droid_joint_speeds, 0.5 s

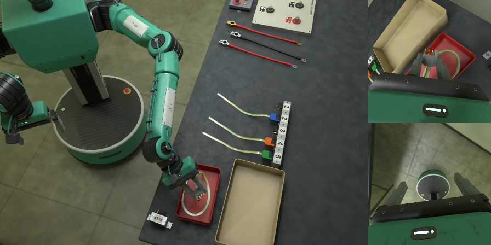R joints 132 10 -116 60 -47 97 -136, 650 -56 1126, 0 0 -100, 0 -100 0, 110. L joints 106 22 -118 52 72 -65 31, 899 344 916, 56 43 -71, 5 -87 -49, 31. Torso joints 456. Camera 1211 228 1923, -49 13 -86, 32 95 -4

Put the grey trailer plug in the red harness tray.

[0.00, 0.00, 0.00, 0.00, 0.00, 0.00, 0.00, 0.00, -0.18, 0.01, 0.22, -0.24, 0.40, 0.04, 0.09, 1.00, 0.001]
